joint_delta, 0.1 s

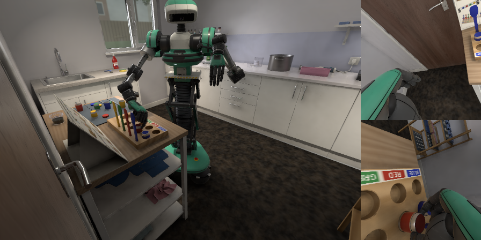R joints 48 19 -40 60 63 -59 -81, 624 -109 920, 42 -10 -90, 6 99 -8, 20, tips 14 22 124, 15 69 125, 7 45 63, -11 43 56, -22 42 51. L joints 19 40 0 132 39 -104 27, 420 267 1128, 0 0 -100, -100 0 0, 96, tips 15 12 123, 21 -106 124, 4 -106 125, -13 -107 122, -28 -104 102. Torso joints 376. Base. Camera 1315 304 1347, -86 -22 -46, -23 97 -3

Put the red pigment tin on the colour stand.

R498496500490501507492485t501521494i503480494m500500501r500500500l501500500
